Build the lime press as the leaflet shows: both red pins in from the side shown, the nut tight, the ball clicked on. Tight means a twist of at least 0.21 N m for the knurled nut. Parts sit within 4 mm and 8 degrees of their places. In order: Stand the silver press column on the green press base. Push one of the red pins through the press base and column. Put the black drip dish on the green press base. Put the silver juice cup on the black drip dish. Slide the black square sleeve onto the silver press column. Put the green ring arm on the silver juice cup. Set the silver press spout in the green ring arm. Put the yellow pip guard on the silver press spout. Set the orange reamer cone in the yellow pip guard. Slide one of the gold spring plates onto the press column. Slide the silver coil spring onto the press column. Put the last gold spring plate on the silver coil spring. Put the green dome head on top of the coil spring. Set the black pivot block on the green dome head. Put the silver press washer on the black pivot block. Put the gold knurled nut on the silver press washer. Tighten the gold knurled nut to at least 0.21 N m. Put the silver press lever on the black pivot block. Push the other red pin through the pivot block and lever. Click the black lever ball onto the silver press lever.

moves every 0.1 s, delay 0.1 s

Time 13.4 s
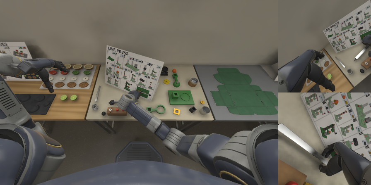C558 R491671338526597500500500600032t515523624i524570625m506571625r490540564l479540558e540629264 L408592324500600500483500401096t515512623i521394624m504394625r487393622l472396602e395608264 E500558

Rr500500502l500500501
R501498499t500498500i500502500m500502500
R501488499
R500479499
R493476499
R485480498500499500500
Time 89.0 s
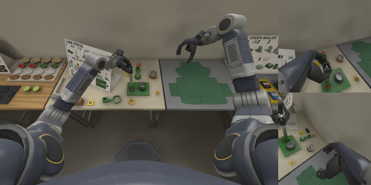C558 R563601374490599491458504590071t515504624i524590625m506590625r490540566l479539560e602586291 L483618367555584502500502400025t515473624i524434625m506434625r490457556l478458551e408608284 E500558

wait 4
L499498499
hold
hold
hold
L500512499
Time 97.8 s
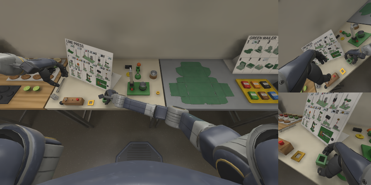C558 R437670340443582494488499599052t515513624i524580625m506581625r490540566l478538560e543617288 L409592324500600500483500402042t515481624i524425625m506425625r490459566l478461560e378588243 E500558

Rt500505500i500496500m500496500
Ri500495500m500495500
Rt500505500i500495500m500495500
Rt500504500i500495500m500495500
Rt500504500i500495500m500495500
Rt500504500i500495500m500495500
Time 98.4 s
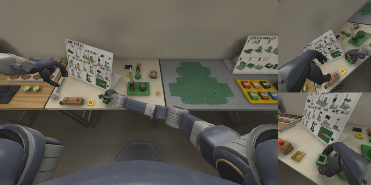C558 R437670340443582494489499599041t515518624i524575625m506575625r490540566l478538560e543617288 L409592324500600500483500402042t515481624i524425625m506425625r490459566l478461560e378588243 E500558

Rt500504500i500495500m500495500
Rt500504500i500495500m500495500
Rt500504499i500498499m500498499
Rt501513497i499495499m500495498r500501498l501501498
Rt502521494i499491497m500491496r500500497
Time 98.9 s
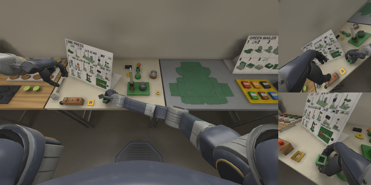C558 R437670340443582494489499599033t515522625i524569625m506570625r490540566l478539560e543617288 L409592324500600500483500402042t515481624i524425625m506425625r490459566l478461560e378588243 E500558

Rt502523493i499490497m499490496r500500497l501501497
Rt502523494i499488497m499488496r500500497
R501497499r500500497l501500498
R501488499r500500497l500500498
R501478500r500500497l500500498e504495507
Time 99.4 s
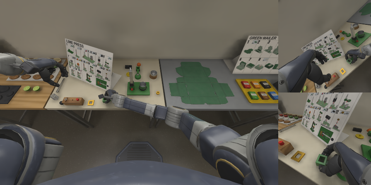C558 R437669340443582494489499599031t515523624i524569625m506569625r490540562l479540556e543617288 L409592324500600500483500402042t515481624i524425625m506425625r490459566l478461560e378588243 E500558

R504470500e506493509
R506465500m500489496r500501497l500501498e508494508
R510458501500501500500e509494508
R513451502e510493510
R515448504r500501498l500501498e510491512
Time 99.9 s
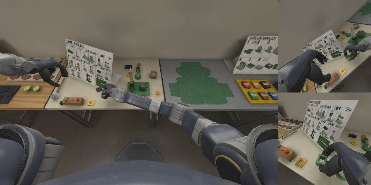C558 R440651341442582495490499599031t515523624i524569625m507569625r490541558l479541553e547615292 L409592324500600500483500401042t515481624i524425625m506425625r490459566l478461560e379589243 E500558

R517449505e509489513
R519450506500501500500e510487514
R522451507r499501499
R525453509499501500500
R528455511499501499500
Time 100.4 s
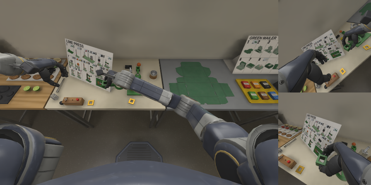C558 R450624345442582495491499600031t515523624i524569625m507569625r490542556l478542551e554610298 L409592324500600500483500402042t515481624i524425625m506425625r490459566l478461560e378588243 E500558

R532459514500501499500
R536464517500501500500e519486509
R540473521500502500500e523488506
R543482524500502500500e523493501
R543493525500502500500e523498496
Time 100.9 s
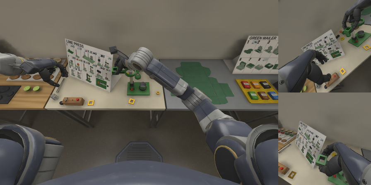C558 R469606355443582497494500600031t515523624i524569625m507569625r490542556l478542551e563603302 L409592324500600500483500401042t515481624i524425625m506425625r490459566l478461560e378588243 E500558

R541500526500503500500e521501494
R533505522500504500500e514502494
R522506516500503499500
R511504508
R504501502
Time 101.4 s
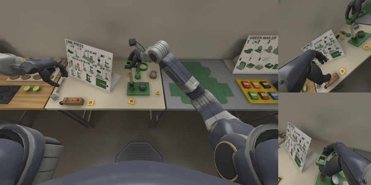C558 R486607367443582499499500600031t515523624i524569625m507569625r490542556l478542551e572603300 L409592324500600500483500402042t515481624i524425625m506425625r490459566l478461560e378589243 E500558

hold
hold
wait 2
R501499499501501497500
R502501499501502494500
R502507499500502495500
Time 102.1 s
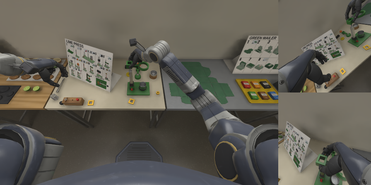C558 R486607367444583500500500600031t515523624i524569625m507569625r490542556l478542551e572603300 L409592324500600500483500402042t515481624i524425625m506425625r490459566l478461560e378589243 E500558

R502513499500501497500
R502518498
R502518499
R501514499t504523494r500501500
R501509499
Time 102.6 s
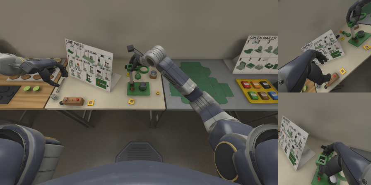C558 R487615367449586501502499600031t515523624i524569625m507569625r490542556l478542551e571605298 L409592324500600500483500401042t515481624i524425625m506425625r490459566l478461560e378589243 E500558

R501506499
R501505499
R501503498
hold
hold
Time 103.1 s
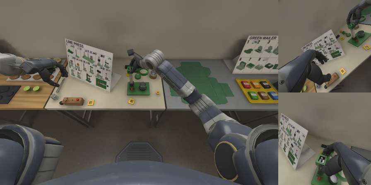C558 R487619367449586501502499600031t516523624i524569625m507569625r490543556l478542551e571607296 L409592324500600500483500402042t515481624i524425625m506425625r490459566l478461560e378589243 E500558

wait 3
Rt502523494
hold
hold
R501511498e502503496
R501524498e502508491
R501532499e501512488
R501534499e499513487
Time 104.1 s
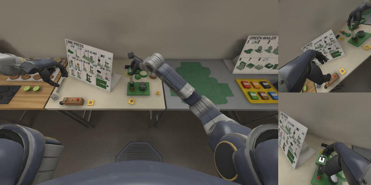C558 R486624367449586501502499600031t516523624i524569625m507569625r490543556l478542551e572609294 L409592324500600500483500401042t515481624i524425625m506425625r490459566l478461560e378589243 E500558

R501535498e498512487
R501534499e498510488
R501528499
R501521498
R501514498
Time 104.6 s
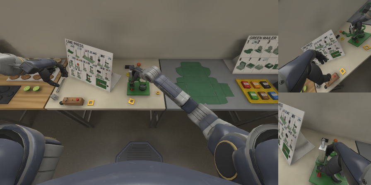C558 R486643367449586501502500600031t516523624i524569625m507569625r490543556l478542551e571615288 L409592324500600500483500401042t515481624i524425625m506425625r490459566l478461560e378589243 E500558

R501509498
R501504499
hold
hold
hold
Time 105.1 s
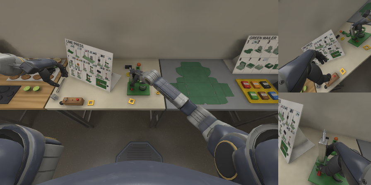C558 R487647367449586501502499600031t516523624i524569625m507569625r490543556l478542551e570617286 L409592324500600500483500402042t515481624i524425625m506425625r490459566l478461560e378589243 E500558

Rt501512497i499494499m500494498
Rt500501500i500500501m500499500
Rt500498500i500501500m500501500
R501500498t500497500i500502500m500503500
Rt500497500i500504500m500504500
Rt500493500i500508500m500508500r500499502l500499501
R501499499t500495500r500500504l501497503
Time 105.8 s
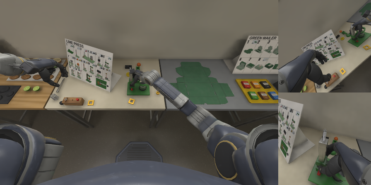C558 R487648367449586501502499600039t516520625i524573626m507573626r490543556l478542551e570617286 L409592324500600500483500402042t515481624i524425625m506425625r490459566l478461560e378589243 E500558

Ri500504500m500504500r500499504l501498505
Rr500498506
Rr500498505l500500502
Rr500500503l500500502
Rr500500502
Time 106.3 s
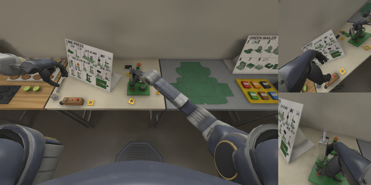C558 R487648367449586501502499600049t516515624i524579626m507579626r490541564l478539556e570617286 L409592324500600500483500402042t515481624i524425625m506425625r490459566l478461560e378589243 E500558

Rr500500502l501500502
hold
Rl500500502
R504494499t500492500i499508500m499508500
R510484499t500486500i499514500m499514500l500500501
R516477500
R520475502500500499500e513492505
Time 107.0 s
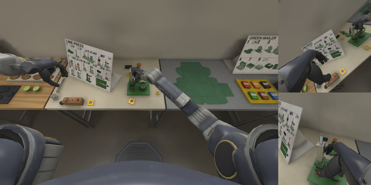C558 R489643367449586502502499600068t515506625i523589626m506589626r490541566l478539559e571616286 L409592324500600500483500402042t515481624i524425625m506425625r490459566l478461560e378589243 E500558

R524483510500499495500
R530496523500499490500
R534505532500500487500
R536508535499500485500
R537509534500499484500
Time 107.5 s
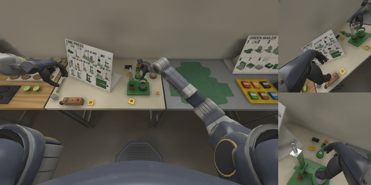C558 R505640378463593501501499600076t515501624i523592626m506593626r490541566l478539559e576609292 L409592324500600500483500401042t515481624i524425625m506425625r490459566l478461560e378588243 E500558

R536510533500499484500e499476521
R535513533500500484500e495476521
R533517532500500485500
R528519526501499487500
R521516519501499490500
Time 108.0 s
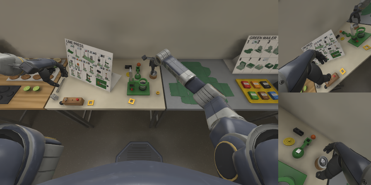C558 R524648396492600499500501600077t515501624i523592626m506593626r490541566l478539559e574597303 L409592324500600500483500401042t515481624i524425625m506425625r490459566l478461560e378588243 E500558

R514511511501500493500
hold
R502500499
hold
hold
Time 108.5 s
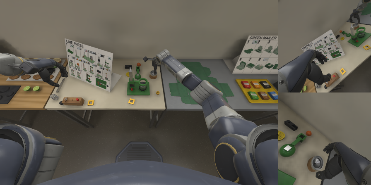C558 R529652401500600500499500600077t515501624i523592626m506593626r490541566l478539559e570595306 L409592324500600500483500402042t515481624i524425625m506425625r490459566l478461560e378588242 E500558

R500500499
R500502499
R500511499
R501519500500501500500
R501520500
R501515500
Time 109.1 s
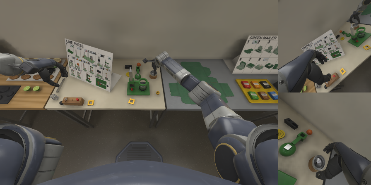C558 R529656401500600500500500600077t515501624i523592626m506593626r490541566l478539559e568596306 L409592324500600500483500402042t515481624i524425625m506425625r490459566l478461560e378588243 E500558

R501512499
R501511498
R500507498
hold
R501499499
